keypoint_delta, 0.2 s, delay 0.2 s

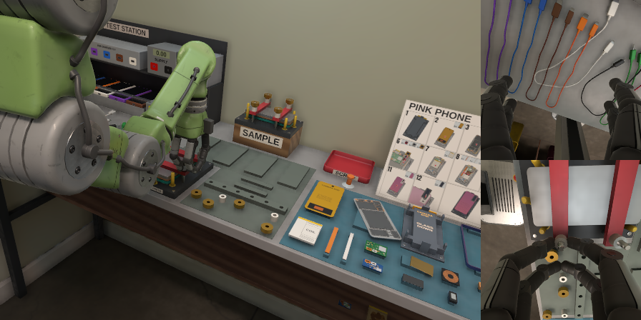R -75 430 760, 0 100 0, 43 0 90, 11, tips 18 -13 146, 18 14 146, -18 6 143, -18 -6 143. L -529 352 1074, 0 100 0, 100 0 -5, 126, tips 18 74 147, 18 -74 147, -18 -74 147, -18 74 147. Base. Camera 498, 5 46 88, 99 -11 0

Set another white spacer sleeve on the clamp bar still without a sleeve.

R501502500504500510495501489t500507497i500490497m500497499r500503499 L500500500 B500500500
